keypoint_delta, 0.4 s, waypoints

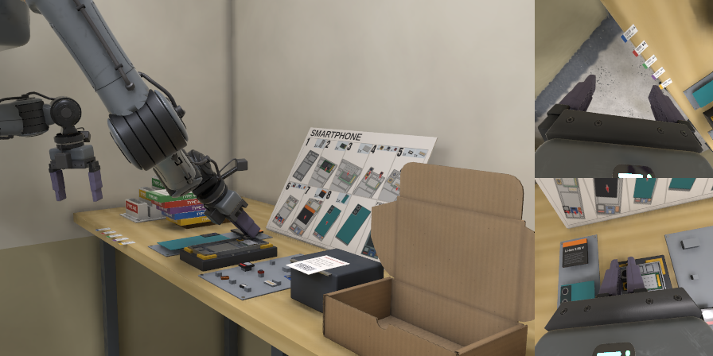R -39 310 1254, 58 71 41, 58 0 -82, 16. L -464 252 1365, 8 99 10, 96 -5 -29, 94. Base. Camera 1180, 0 15 99, 100 0 0

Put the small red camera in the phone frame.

R500500500491499513509500487 B500500500
